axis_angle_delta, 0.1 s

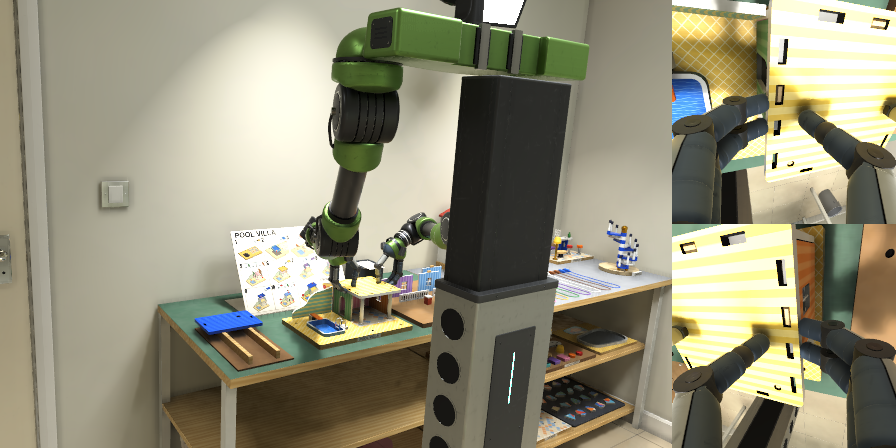R 591 -285 129, 0 35 -93, -2 -93 -35, 24, tips 0 -21 146, 12 20 146, -12 20 146. L 594 -135 130, -1 -31 -95, -1 -95 31, 24, tips 0 21 145, 12 -20 146, -12 -20 146. Base. Camera -856 921 680, 81 -56 -19, -56 -83 5

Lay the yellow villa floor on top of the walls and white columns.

right position: -0.1 0.6 -0.4; rotation: 0.90 0.25 0.36 0.7; gripper: 0.9; thumb: 0.0 0.0 0.0; index: 0.0 -1.3 -0.4; middle: 0.0 -1.5 -0.5
left position: 0.0 -0.6 -0.1; rotation: -0.96 -0.26 -0.11 0.7; gripper: 0.9; thumb: 0.0 0.0 0.0; index: 0.0 1.4 -0.5; middle: 0.0 1.3 -0.4
base: 0.0 0.0 0.0
